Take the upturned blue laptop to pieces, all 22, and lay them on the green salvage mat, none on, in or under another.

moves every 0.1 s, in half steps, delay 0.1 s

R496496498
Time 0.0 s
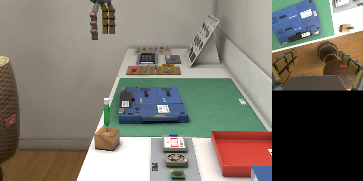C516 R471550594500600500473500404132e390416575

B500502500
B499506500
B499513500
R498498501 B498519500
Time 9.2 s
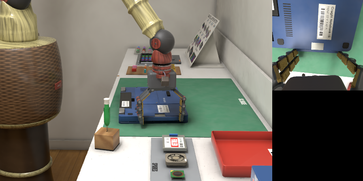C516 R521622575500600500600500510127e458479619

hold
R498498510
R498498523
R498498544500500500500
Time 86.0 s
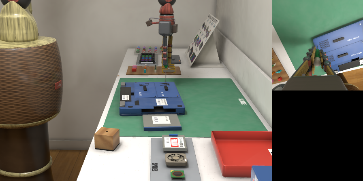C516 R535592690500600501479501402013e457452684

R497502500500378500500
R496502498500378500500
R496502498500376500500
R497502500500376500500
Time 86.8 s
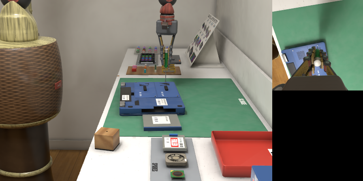C516 R535592691500600500600500495013e457452684

R496504498502378499500
R494504500502378499500
R494504500499386498500
R496504501499424498500
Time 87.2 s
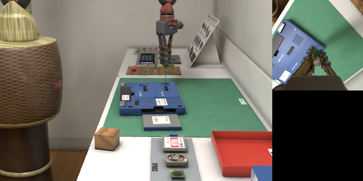C516 R535592691500600500569500572013e457452684

R496504498
hold
hold
hold
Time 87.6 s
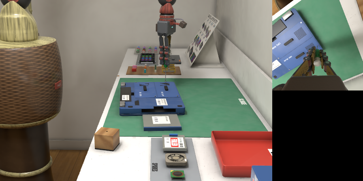C516 R535592691500600500552500586013e457452684

R496490498
R496478498500504500500
R490472498500536500500
R482476497500574500500
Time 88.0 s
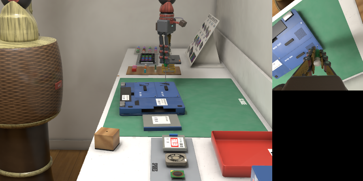C516 R535590691500600500555500584013e456451684

R473486497500600500500
R472488498500610500500
R470492499500616500500
R472492498498620501500
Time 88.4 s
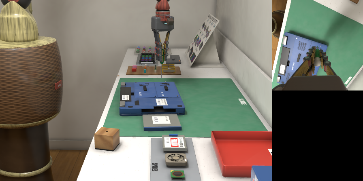C516 R530588691500600500596500526013e452447684

R469494498500620503500
R469494498500620500500
R469494498500620500500
R469494498500620500500
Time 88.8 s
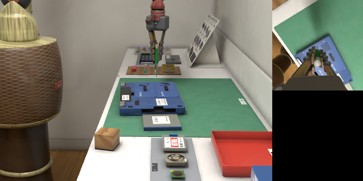C516 R524587691500600500582500443013e449444684

R469494498498622501500
R469496498498622501500
R469496498500620500500
R470496497500620500500
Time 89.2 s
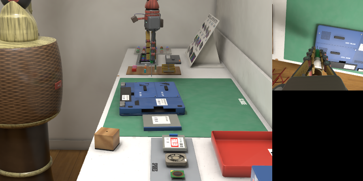C516 R519587690500600500509500400013e445442684

R468496496500620500500
R469496498500622500500
R469498498500622500500
R472496498500620500500
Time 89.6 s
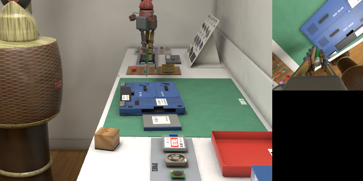C516 R512587690500600500430500429013e442439683

R469498498500620500500
R469498498500620500500
R469498498500620500500
R469498498500620500500
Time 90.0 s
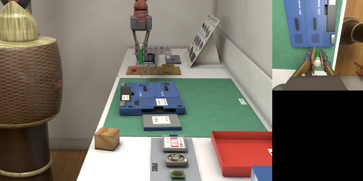C516 R507587690500600500400500508013e439437683

R469498498498616501500
R472500498498610501500
R477502498500596500500
R483502499500576500500
